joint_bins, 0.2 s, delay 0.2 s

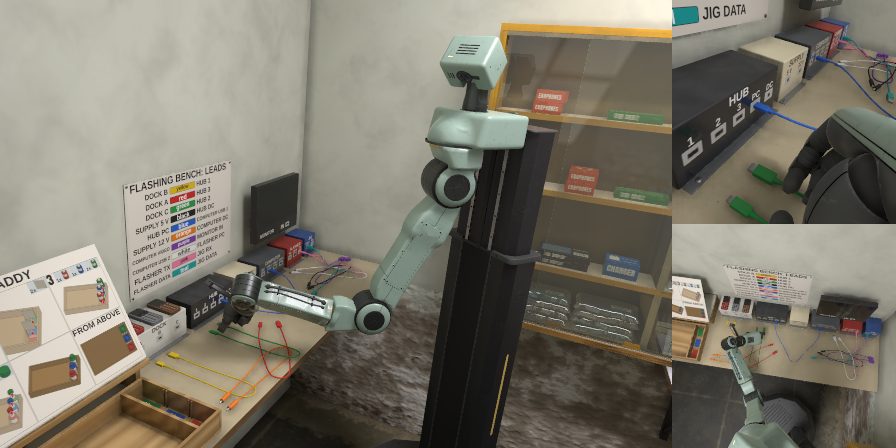R joints 20 19 89 -44 -99 112, 556 -338 36, 32 -29 -90, -69 -73 0, 9, tips 22 36 129, 24 76 131, 8 53 89, -14 48 79. Torso joints 604. Base. Camera 945 953 817, -47 -82 -31, -88 47 7

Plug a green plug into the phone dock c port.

128 128 128 128 128 128 20 128 128 128 128 128 128 128 128 128 128 128 128 128 128 128 128
